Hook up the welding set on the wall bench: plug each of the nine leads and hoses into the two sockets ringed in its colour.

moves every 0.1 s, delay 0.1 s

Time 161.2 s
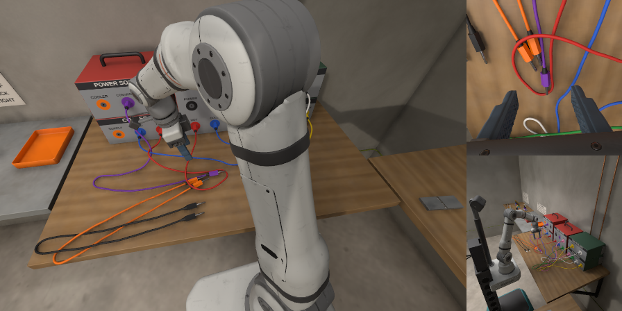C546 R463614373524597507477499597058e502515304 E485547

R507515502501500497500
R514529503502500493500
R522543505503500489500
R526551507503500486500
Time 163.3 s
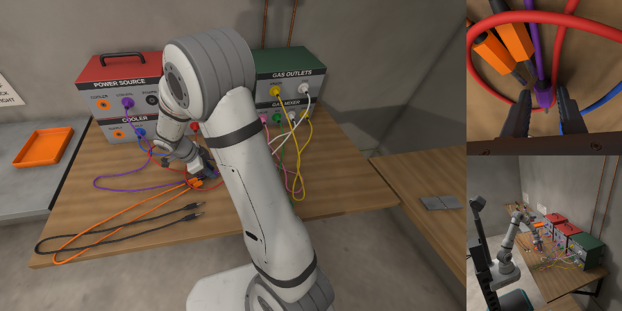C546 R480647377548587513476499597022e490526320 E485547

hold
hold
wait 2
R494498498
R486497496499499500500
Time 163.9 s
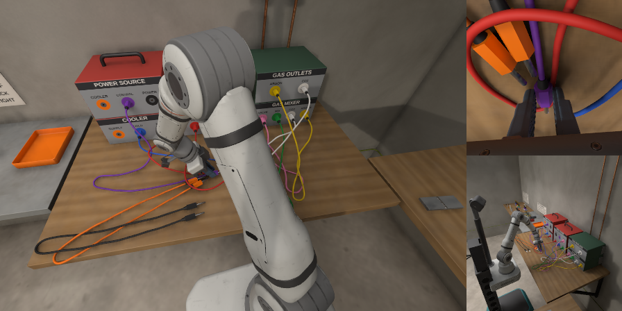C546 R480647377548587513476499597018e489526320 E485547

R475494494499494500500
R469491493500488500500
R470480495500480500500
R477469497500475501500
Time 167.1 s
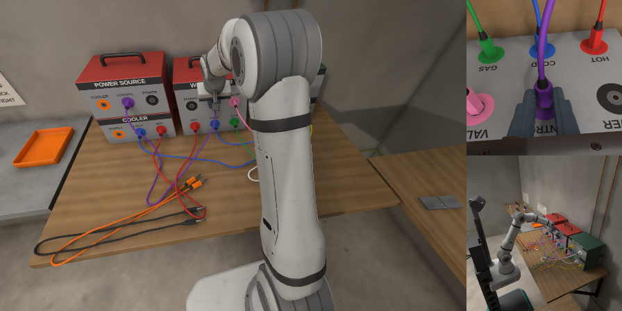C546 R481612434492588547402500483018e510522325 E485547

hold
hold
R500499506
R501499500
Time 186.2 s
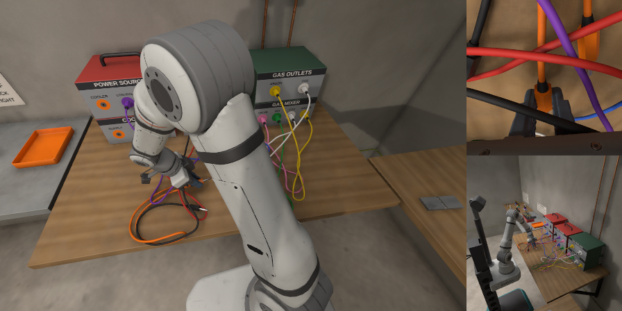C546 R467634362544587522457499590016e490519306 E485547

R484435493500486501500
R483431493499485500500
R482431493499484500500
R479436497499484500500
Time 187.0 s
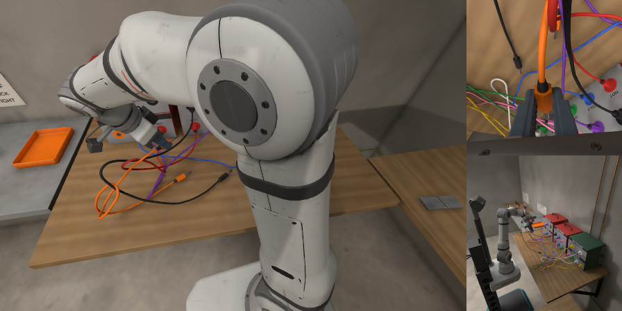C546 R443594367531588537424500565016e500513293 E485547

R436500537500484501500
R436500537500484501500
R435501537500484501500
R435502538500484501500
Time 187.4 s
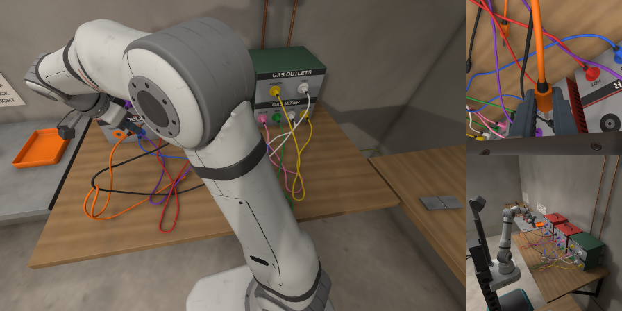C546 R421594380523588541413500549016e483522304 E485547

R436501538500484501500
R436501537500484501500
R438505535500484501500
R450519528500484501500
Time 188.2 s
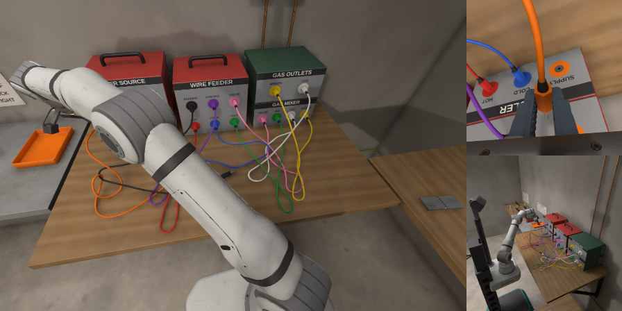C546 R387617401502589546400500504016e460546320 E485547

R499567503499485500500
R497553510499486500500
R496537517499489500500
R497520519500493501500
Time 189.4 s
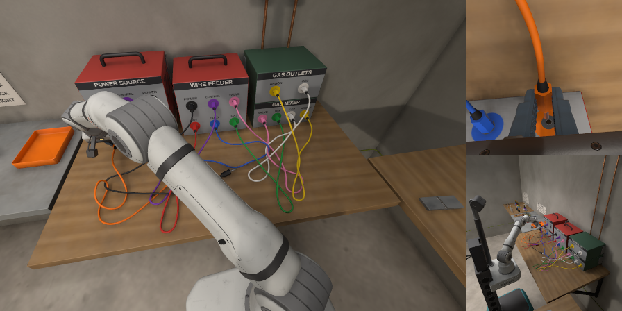C546 R385638409493589545401500485016e458554328 E485547

R497500518
R497500517
R498499519
R498500519
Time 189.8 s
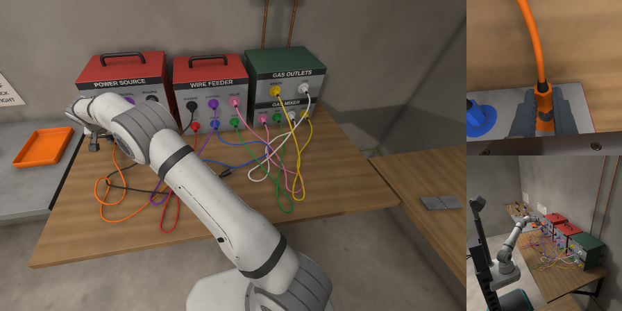C546 R384639415493590544401500484016e457560332 E485547

R498500520
R498500522
R498500519
hold
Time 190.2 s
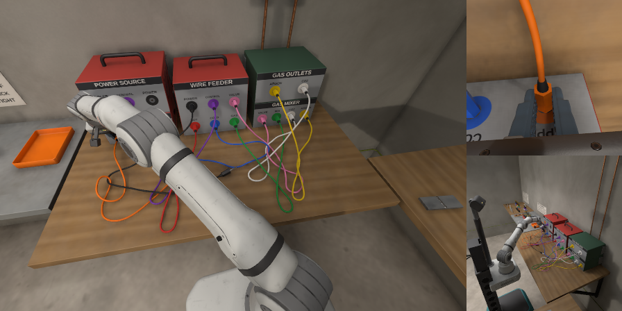C546 R383639420494590543401501484016e455565336 E485547

R499500513502500501500
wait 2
R500499506
R501499499
R501499498
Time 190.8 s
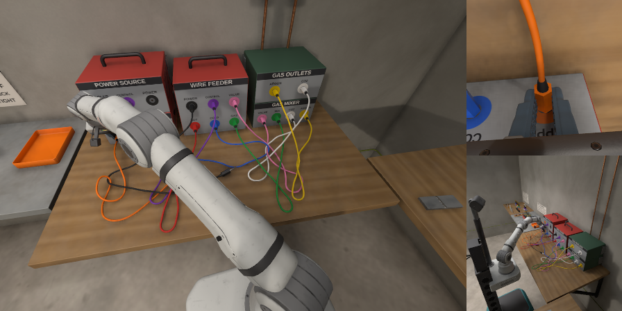C546 R383639419493590543401500484016e456563334 E485547

hold
hold
hold
R501499498500501500518
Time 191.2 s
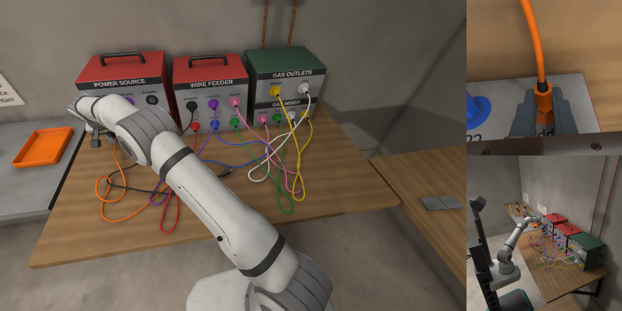C546 R383639418493589544401500484016e457563333 E485547

hold
hold
hold
hold
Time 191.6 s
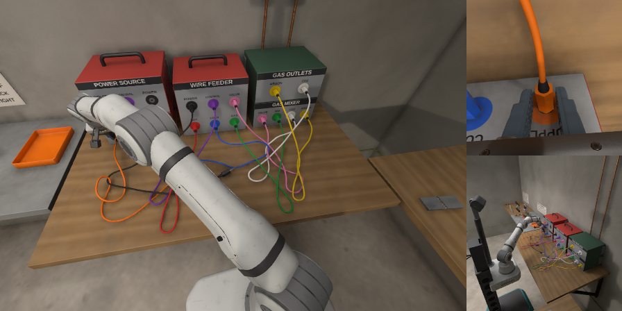C546 R383638418493589544401500485033e456562333 E485547

hold
R500496499
R501489498
R502477494499502500500
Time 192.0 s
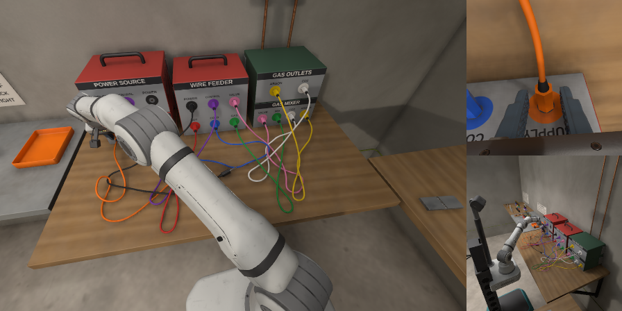C546 R384637418493589544401500485034e457561333 E485547

R506464487498506500500
R509452479497509500528
R515445472497512499500
R519442468496513499500
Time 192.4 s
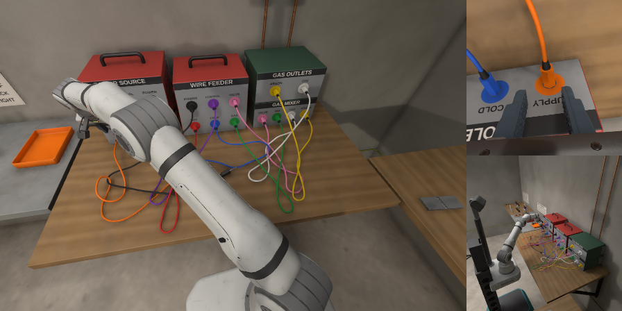C546 R388617409499591542400500498051e460552328 E485547

R520442466496514500500
R525448464495514500500
R533460463495514500500
R543475461495514500500
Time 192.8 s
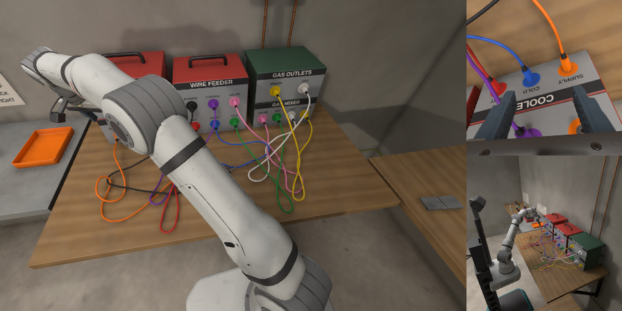C546 R398598395506593535401499517062e468538319 E485547

R552488459496514500500
R557497458496513500500
R559501458496513501500
R559502459496514501500
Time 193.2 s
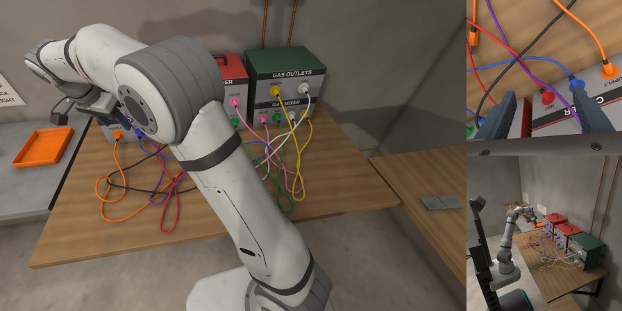C546 R420596378510595530406499535062e484522306 E485547

R557505460495514501500
R548514465495514501500
R533531475496514501500
R520539485497512501500
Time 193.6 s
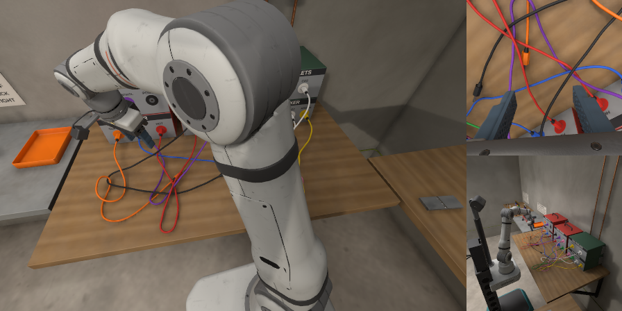C546 R436604365513597522415499552062e497514297 E485547

R511534491497509501500
R507520495498505501500
R503509497
hold
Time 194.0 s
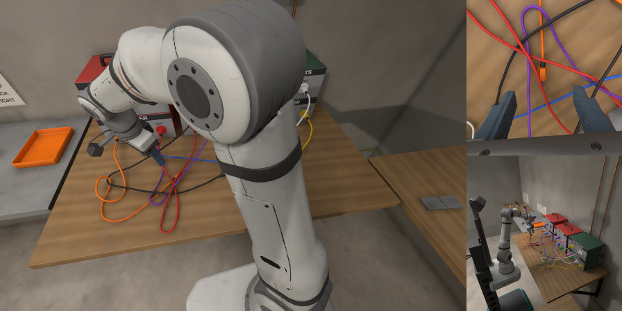C546 R439612363513597520418499557062e497514298 E485547

hold
hold
R503507507501501499460
R506515515502501499460
R508524523503502498460
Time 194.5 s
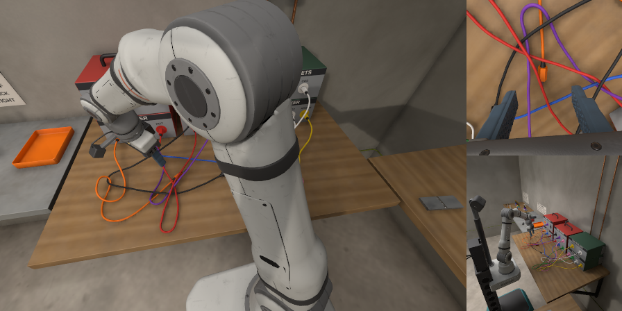C546 R441616367514597521418499558046e496515300 E485547

R510528527503502498462
R511531530503502497500
R512532531504502497500
R511531529504502498500
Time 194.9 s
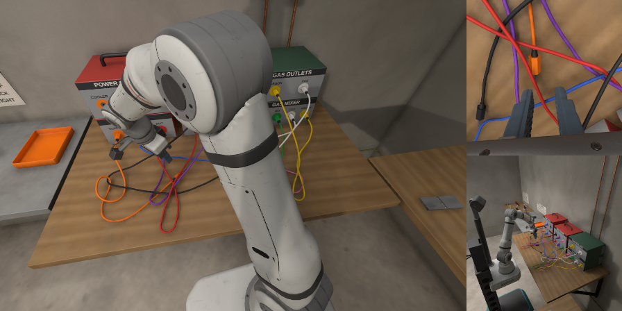C546 R445628378519595525420500560012e491520308 E485547

R510530525504502498500
R509528519504502498500
R507527513504502497519
R507525507504502497500
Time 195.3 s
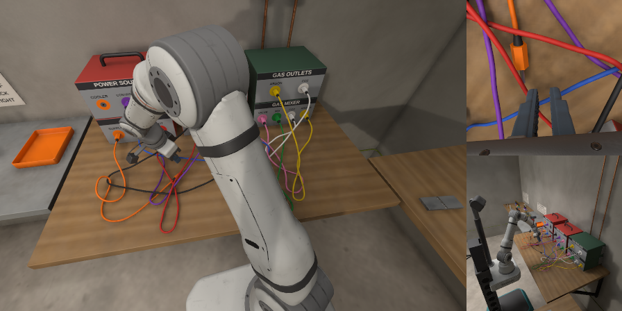C546 R448638385522593528422500562013e486525315 E485547

R508522503504502497500
R510514498504502497500
R511505493504502497500
R512500489504502497500
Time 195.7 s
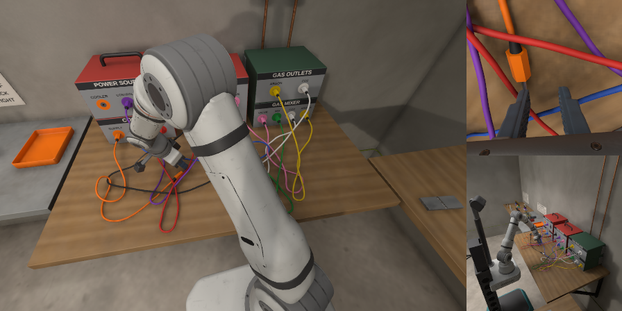C546 R452645385527591532423500564031e484527317 E485547

R512500488503502497500
R508502490503503497500
R502503492503503497500
R497505491503502498500
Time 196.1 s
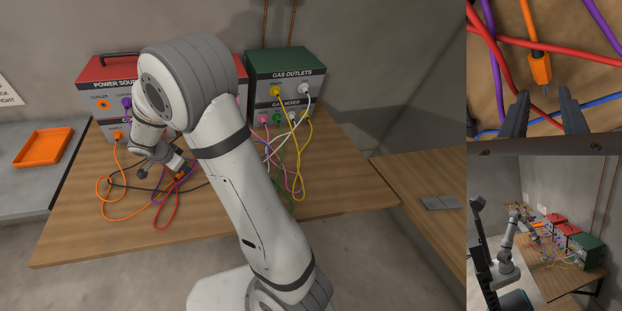C546 R455645381531588536425499566031e483526315 E485547

R493506490502502498500
R491505489
R488504487
R489503487
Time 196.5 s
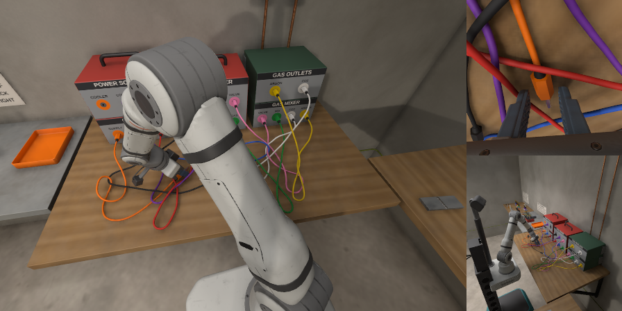C546 R451647377533586537426499567031e480527314 E485547

R491502489
R495502494
hold
hold
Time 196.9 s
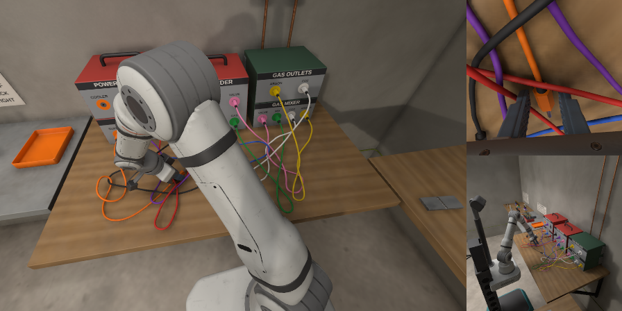C546 R449648375534586538426499567031e478527313 E485547

R499500498
hold
R499500498500501500490
R499500498500501500490
R499500498499500500490
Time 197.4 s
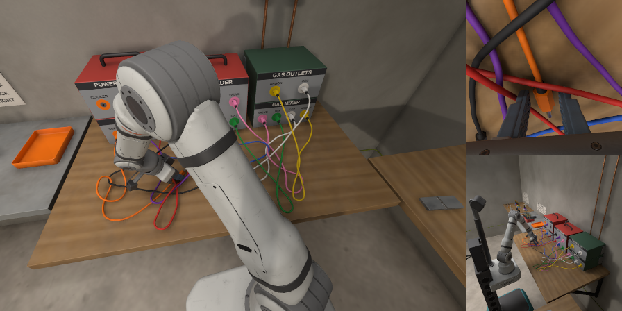C546 R449648375534586538426499568024e478528313 E485547

R500500499499500500490
R500500500500500500490
R500500500500501500490
R500500500500500501491
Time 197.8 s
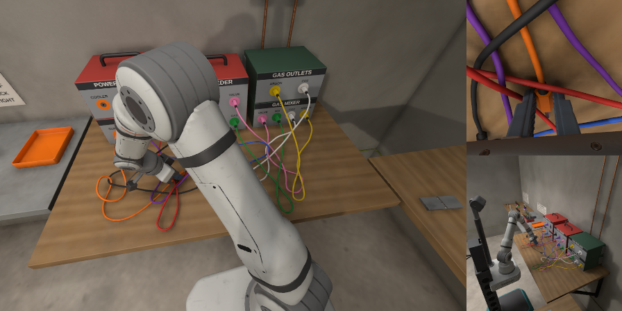C546 R449648375534586538426500567018e478528313 E485547

R500500500500500501491
R500500499500500500491
hold
R500500500
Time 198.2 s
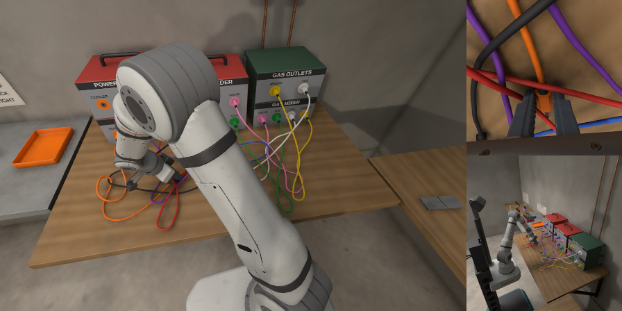C546 R449648375534586537426500568018e478528313 E485547

hold
hold
hold
hold
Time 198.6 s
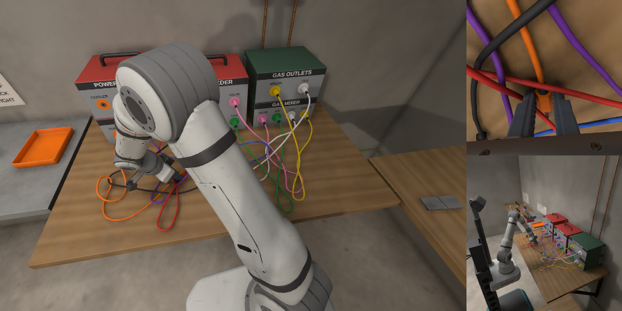C546 R449648375534586537426500568018e478528313 E485547

R498493498
R497484496500498500500
R495469495500494500500
R495456495500490500500
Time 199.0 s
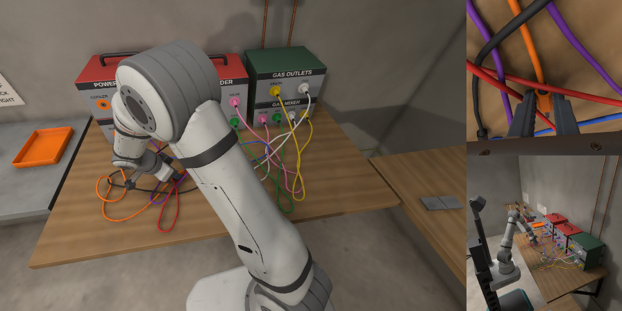C546 R448644374533586538425500566018e481525310 E485547

R495442497500486501500
R496434499499484500500
R492434502499484500500
R484442505499484500500
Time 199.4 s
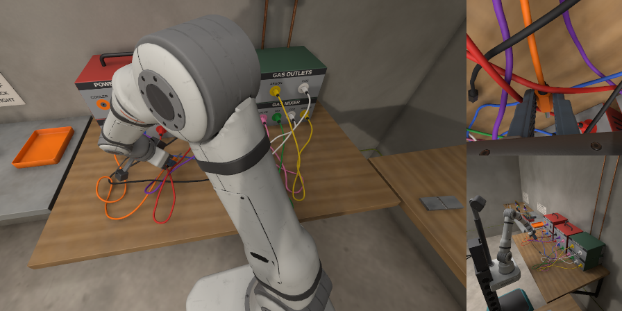C546 R446621374525587544414499550018e494516299 E485547

R466459512499484500500
R449474519500483500500
R436488525500483500500
R432493527500483500500
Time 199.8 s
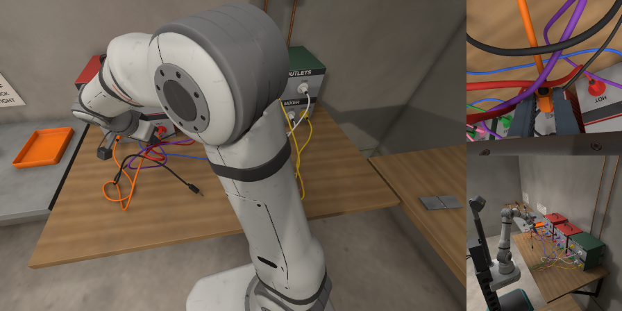C546 R431606380515587547405500530018e489518301 E485547

R432493527500483501500
R431494528500483501500
R431494527500483501500
R435494527500483501500
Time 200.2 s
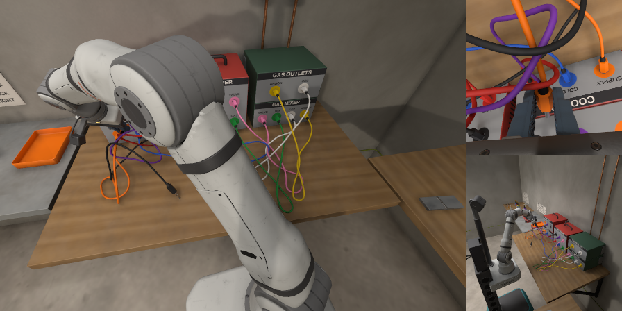C546 R404604391504587549400501507018e474530311 E485547

R449495528500485501500
R465496529500487501500
R482497525500492501500
R492499518500496501500
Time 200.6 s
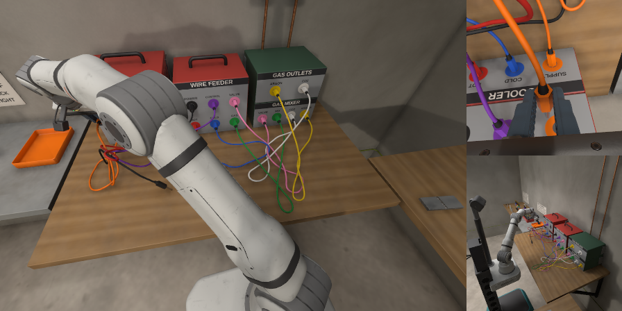C546 R386602404494587548401501486018e464542320 E485547

R498500509
hold
R501500500
hold
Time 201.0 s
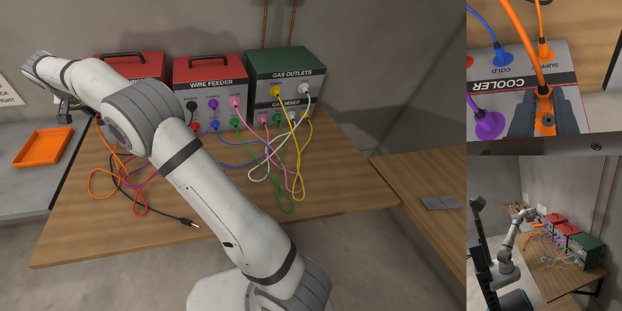C546 R385602406493587548401500485018e464543322 E485547

hold
R499499506
R497499513500499500500
R497500518
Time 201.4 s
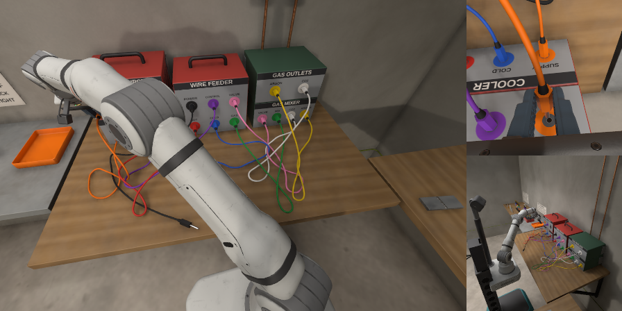C546 R385602409493587548401500485018e463545323 E485547

R497500518
R497499517
R497499518
R497500519
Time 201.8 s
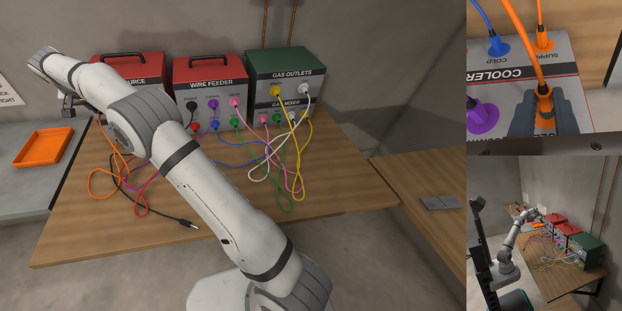C546 R384602414493588547401500485018e460552328 E485547

R497500520
R498500515
hold
R499500513
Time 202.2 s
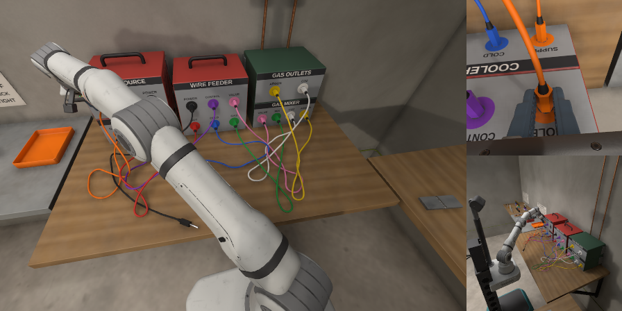C546 R383602418493589546401501485018e458556332 E485547

hold
hold
R500499506
R501499499
R501499498
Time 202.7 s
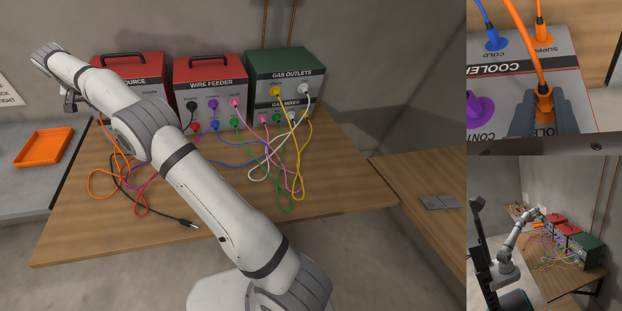C546 R384602417493588547401500484018e460554329 E485547

hold
hold
R501499498500500500516
hold
hold
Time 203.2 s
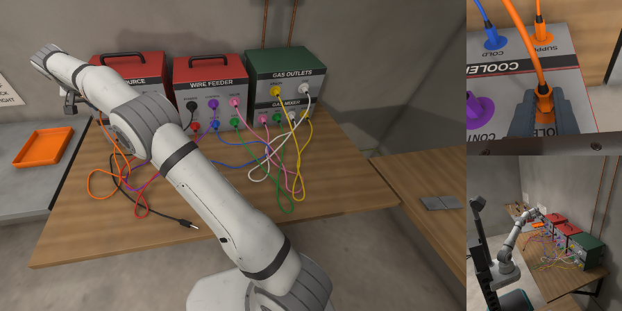C546 R384602416492588548401500484024e460552329 E485547

hold
hold
hold
R500498500
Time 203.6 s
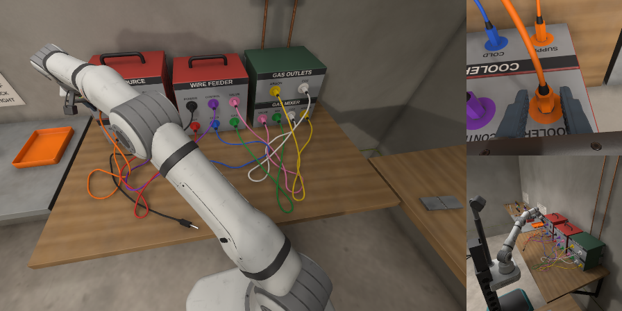C546 R384602416492588548401500484034e460552328 E485547

R500493499500501500500
R502486496500503500500
R505479489499509500500
R511477482498516500524
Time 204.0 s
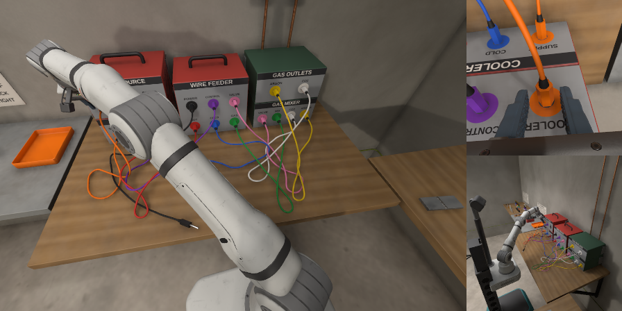C546 R385596414496588548400500492034e460552328 E485547

R519486473497522500500
R527498467496526500500
R532507462496528500500
R533510460496529500500
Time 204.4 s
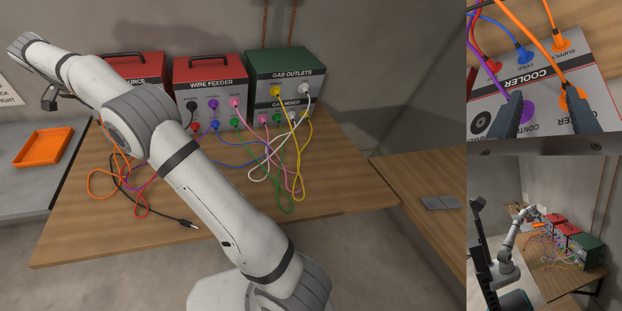C546 R395596400511590542404499528058e463543321 E485547

R533512459496529501500
R534511459496528501500
R533511458497528501500
R532511458497528502500
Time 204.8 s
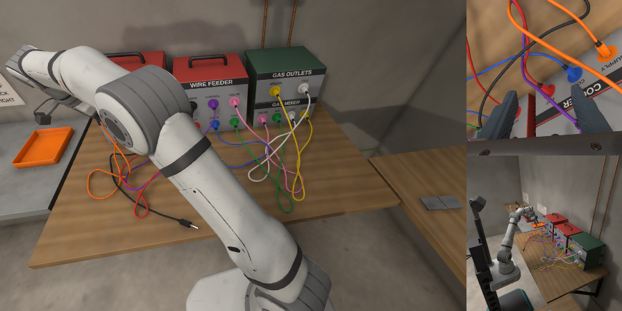C546 R406600386523592533419499558058e470533313 E485547

R532512459497529503500
R533511459497529503500
R531511459497529503500
R530511458497528503500
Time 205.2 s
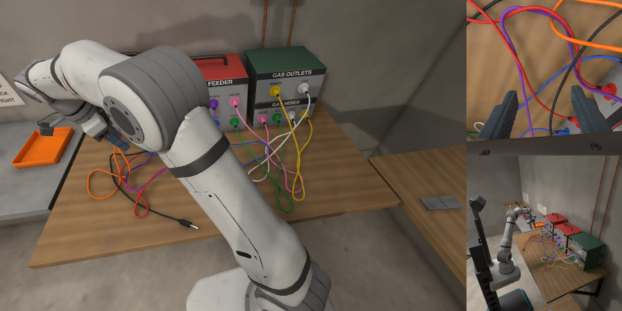C546 R419604369529594519448498585058e477525307 E485547

R531511459497528503500
R531511459498528503500
R530511459499529503500
R530511459499528503500
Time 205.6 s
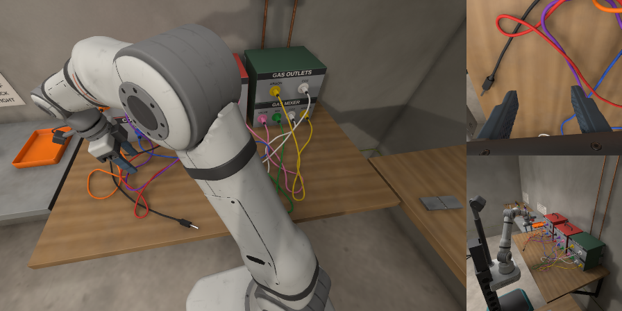C546 R432610350529596504489499599058e487519300 E485547

R529511459499528504500
R528510461500526504500
R523508468500520503500
R517506478500513501500
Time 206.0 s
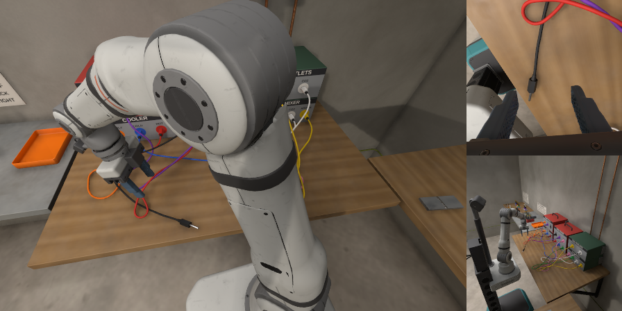C546 R441613337524597497519499598058e497513293 E485547

R509503489499507500500
R503501496
hold
hold
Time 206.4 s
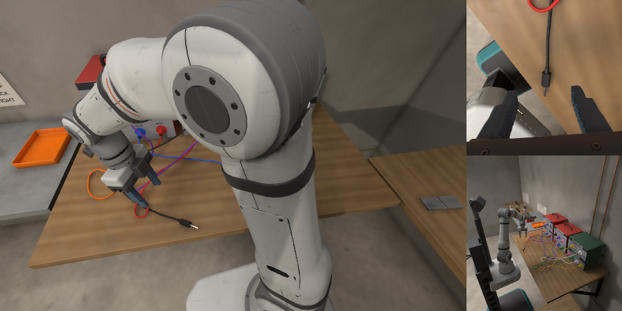C546 R443614334524597495525499597058e499513292 E485547

R505509499500500498480
R511521497499500495500
R519538495498500490500
R525549494497500487500
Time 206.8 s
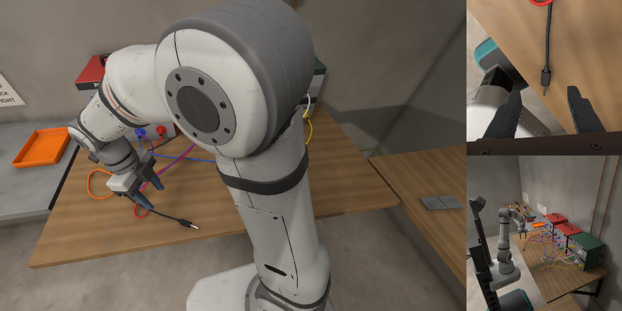C546 R447622333530595493525499597041e496514294 E485547

R528554494497500486500
R527549494497500487500
R523540495498500490500
R518530496498500494500
